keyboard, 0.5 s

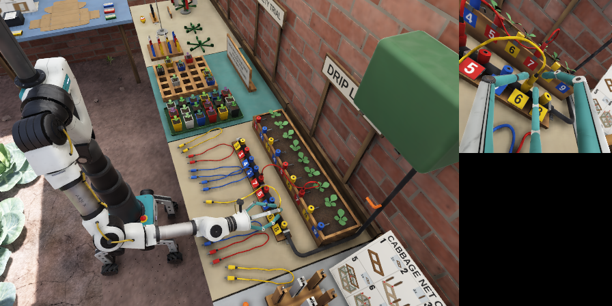R 189 1077 537, 90 23 37, 40 -11 -91, 34, tips 0 -24 199, 20 11 199, -20 12 199. Base. Camera 1156, -1 79 62, 100 1 0

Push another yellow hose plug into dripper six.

> a48 r28 s14 k1 e3 j12
